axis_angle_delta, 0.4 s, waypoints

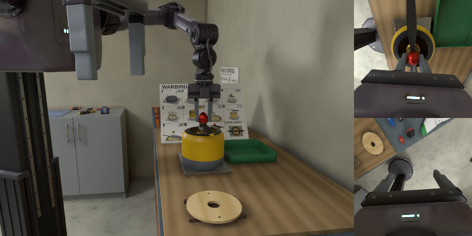R 421 -292 370, 0 0 -100, 0 -100 0, 110. L 423 268 186, 0 0 -100, 96 28 0, 33. Base. Camera 592 -578 374, -29 93 -21, 95 30 -1

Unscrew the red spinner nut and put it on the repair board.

right position: 0.0 0.0 0.0; rotation: 0.15 -0.99 -0.01 0.1
left position: 0.0 0.0 0.0; rotation: 0.00 0.00 1.00 55.3; gripper: 2.0
base: 0.0 0.0 0.0
